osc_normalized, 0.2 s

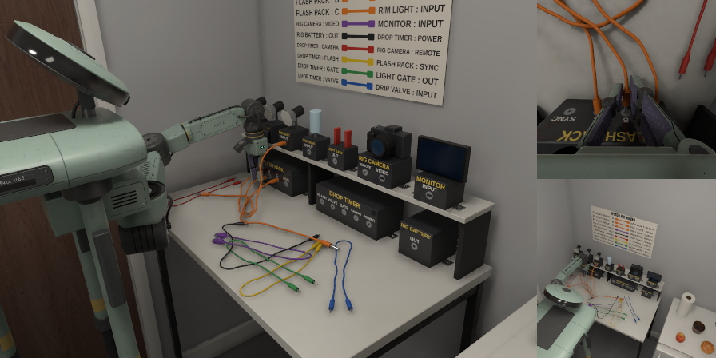R 737 275 56, 2 0 -100, -2 100 0, 12. Base. Camera -27 -970 630, 50 78 -37, 83 -56 -6

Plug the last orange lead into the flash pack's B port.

[0.043, -0.002, -0.001, 0.002, -0.117, 0.000, 0.99, -0.002, 0.000, 0.001]
